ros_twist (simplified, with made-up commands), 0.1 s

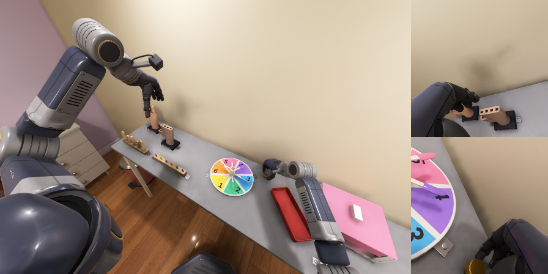R 578 -162 22, 0 0 -100, 91 42 0, 15, tips 15 26 124, 15 68 125, 6 44 75, -10 40 66, -21 39 60. L 485 337 395, 0 0 -100, -99 -16 0, 96, tips 15 12 123, 21 -106 124, 4 -106 125, -13 -107 122, -28 -104 102. Base. Camera 113 26 655, 70 22 -68, 30 -95 0

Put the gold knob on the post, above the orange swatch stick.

right_twist: {linear: {x: 0.000, y: 0.000, z: 0.000}, angular: {x: 0.00, y: 0.00, z: 0.00}}
right_gripper: {position: 0.000}
right_thumb: {thumb_x: 0.005, thumb_y: 0.038, thumb_z: -0.011}
right_index: {index_x: 0.008, index_y: -0.036, index_z: -0.011}
right_middle: {middle_x: 0.000, middle_y: 0.000, middle_z: -0.010}
right_ring: {ring_x: 0.000, ring_y: 0.000, ring_z: -0.014}
right_little: {little_x: 0.000, little_y: 0.000, little_z: -0.010}
left_twist: {linear: {x: 0.000, y: 0.000, z: 0.000}, angular: {x: 0.00, y: 0.00, z: 0.00}}
left_gripper: {position: 0.096}
left_thumb: {thumb_x: 0.000, thumb_y: 0.000, thumb_z: 0.000}
left_index: {index_x: 0.000, index_y: 0.000, index_z: 0.000}
left_middle: {middle_x: 0.000, middle_y: 0.000, middle_z: 0.000}
left_ring: {ring_x: 0.000, ring_y: 0.000, ring_z: 0.000}
left_little: {little_x: 0.000, little_y: 0.000, little_z: 0.000}
cmd_vel: {linear: {x: 0.000, y: 0.000}, angular: {z: 0.00}}
